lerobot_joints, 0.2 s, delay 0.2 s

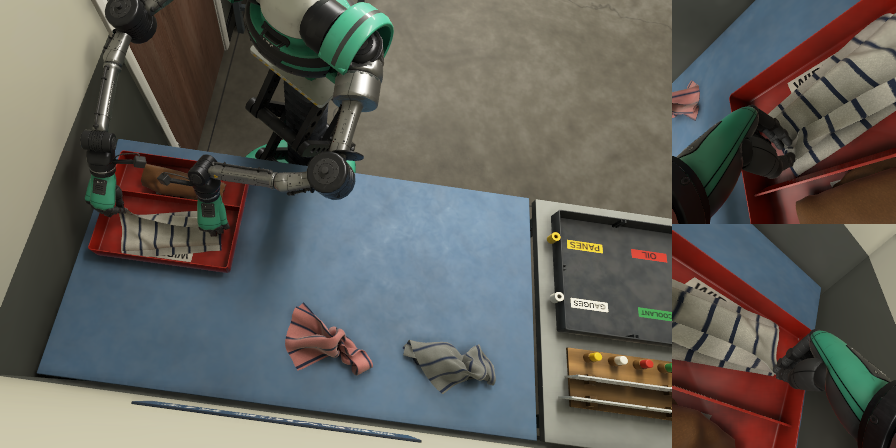R joints 73 24 -86 61 70 -45 10, 631 -89 881, -6 -4 -100, 87 49 -7, 0, tips 14 46 124, 23 51 126, 4 47 125, -13 47 122, -28 49 109. L joints 75 33 -97 93 53 -81 111, 481 106 854, -20 -19 -96, -70 -65 28, 11, tips 15 -34 124, 21 -58 125, 4 -61 125, -13 -57 122, -28 -59 110. Torso joints 328. Base. Camera 655 625 2083, -31 -19 -93, -66 75 7
{"right_j1.pos": 73.2, "right_j2.pos": 24.5, "right_j3.pos": -86.1, "right_j4.pos": 60.6, "right_j5.pos": 70.3, "right_j6.pos": -44.9, "right_j7.pos": 10.5, "right_grip.pos": 0, "right_thumb_x.pos": 14.1, "right_thumb_y.pos": 46.5, "right_thumb_z.pos": 124.3, "right_index_x.pos": 22.5, "right_index_y.pos": 50.9, "right_index_z.pos": 125.9, "right_middle_x.pos": 3.6, "right_middle_y.pos": 46.7, "right_middle_z.pos": 125.1, "right_ring_x.pos": -12.7, "right_ring_y.pos": 47.2, "right_ring_z.pos": 121.8, "right_little_x.pos": -27.6, "right_little_y.pos": 49.4, "right_little_z.pos": 108.9, "left_j1.pos": 75.0, "left_j2.pos": 32.8, "left_j3.pos": -97.3, "left_j4.pos": 93.2, "left_j5.pos": 53.4, "left_j6.pos": -80.8, "left_j7.pos": 111.1, "left_grip.pos": 11, "left_thumb_x.pos": 15.3, "left_thumb_y.pos": -33.6, "left_thumb_z.pos": 124.1, "left_index_x.pos": 20.8, "left_index_y.pos": -58.2, "left_index_z.pos": 124.9, "left_middle_x.pos": 3.9, "left_middle_y.pos": -60.6, "left_middle_z.pos": 125.0, "left_ring_x.pos": -12.7, "left_ring_y.pos": -57.0, "left_ring_z.pos": 121.7, "left_little_x.pos": -27.7, "left_little_y.pos": -58.9, "left_little_z.pos": 109.6, "t1.pos": 328.5, "forward.pos": 0.0, "left.pos": 0.0, "turn_left.pos": 0.0}

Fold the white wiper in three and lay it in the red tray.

{"right_j1.pos": 73.2, "right_j2.pos": 24.5, "right_j3.pos": -86.0, "right_j4.pos": 60.6, "right_j5.pos": 70.3, "right_j6.pos": -44.9, "right_j7.pos": 10.5, "right_grip.pos": 0, "right_thumb_x.pos": 17.4, "right_thumb_y.pos": 65.8, "right_thumb_z.pos": 115.8, "right_index_x.pos": 19.7, "right_index_y.pos": 37.0, "right_index_z.pos": 120.0, "right_middle_x.pos": 4.9, "right_middle_y.pos": 40.9, "right_middle_z.pos": 121.9, "right_ring_x.pos": -12.7, "right_ring_y.pos": 47.8, "right_ring_z.pos": 121.8, "right_little_x.pos": -27.5, "right_little_y.pos": 49.3, "right_little_z.pos": 108.9, "left_j1.pos": 74.9, "left_j2.pos": 32.9, "left_j3.pos": -97.3, "left_j4.pos": 92.9, "left_j5.pos": 53.4, "left_j6.pos": -80.6, "left_j7.pos": 110.8, "left_grip.pos": 0, "left_thumb_x.pos": 15.3, "left_thumb_y.pos": -39.2, "left_thumb_z.pos": 124.0, "left_index_x.pos": 20.8, "left_index_y.pos": -53.1, "left_index_z.pos": 125.1, "left_middle_x.pos": 3.9, "left_middle_y.pos": -53.4, "left_middle_z.pos": 125.1, "left_ring_x.pos": -12.7, "left_ring_y.pos": -50.9, "left_ring_z.pos": 121.7, "left_little_x.pos": -27.9, "left_little_y.pos": -51.2, "left_little_z.pos": 109.7, "t1.pos": 328.5, "forward.pos": 0.0, "left.pos": 0.0, "turn_left.pos": 0.0}
